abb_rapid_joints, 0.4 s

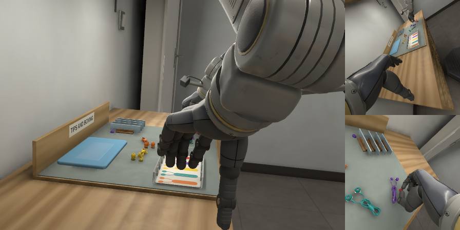R joints 61 93 -117 121 44 -85 126, 406 -319 45, 2 -1 -100, 57 -82 2, 0, tips 18 35 106, 19 55 108, 7 44 71, -10 41 62, -21 39 57. L joints 15 107 113 90 -95 -115 -164, 349 393 146, 8 -18 -98, -40 89 -20, 96, tips 15 12 123, 21 -106 124, 4 -106 125, -13 -107 122, -28 -104 102. Torso joints 508. Base. Camera 358 780 313, 10 -97 -21, -99 -11 8
T_ROB_R: MoveAbsJ [61.4,92.9,-117.2,120.5,44.1,-85.1,126.0], vmax, fine, tool0;
T_ROB_R: g_MoveTo 0.0;
T_ROB_R: Set_thumb [17.6,34.8,105.9];
T_ROB_R: Set_index [18.6,55.4,108.0];
T_ROB_R: Set_middle [6.7,43.6,70.5];
T_ROB_R: Set_ring [-9.6,41.2,62.2];
T_ROB_R: Set_little [-21.3,39.3,56.6];
T_ROB_L: MoveAbsJ [15.5,107.0,112.6,90.4,-95.5,-115.4,-164.4], vmax, fine, tool0;
T_ROB_L: g_MoveTo 96.0;
T_ROB_L: Set_thumb [15.1,12.0,123.1];
T_ROB_L: Set_index [21.1,-105.7,124.2];
T_ROB_L: Set_middle [4.0,-106.2,125.3];
T_ROB_L: Set_ring [-12.5,-106.9,121.5];
T_ROB_L: Set_little [-28.1,-104.4,102.2];
Set_torso [507.8];
Set_base [0.0,0.0,0.0];

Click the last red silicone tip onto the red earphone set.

T_ROB_R: MoveAbsJ [81.1,99.2,-123.3,122.1,36.7,-66.0,113.9], vmax, fine, tool0;
T_ROB_R: g_MoveTo 0.3;
T_ROB_R: Set_thumb [17.6,36.2,105.1];
T_ROB_R: Set_index [18.6,53.6,107.0];
T_ROB_R: Set_middle [6.6,43.7,70.5];
T_ROB_R: Set_ring [-9.6,41.3,62.0];
T_ROB_R: Set_little [-20.6,39.3,57.4];
T_ROB_L: MoveAbsJ [15.4,106.9,112.7,90.3,-95.3,-115.3,-164.3], vmax, fine, tool0;
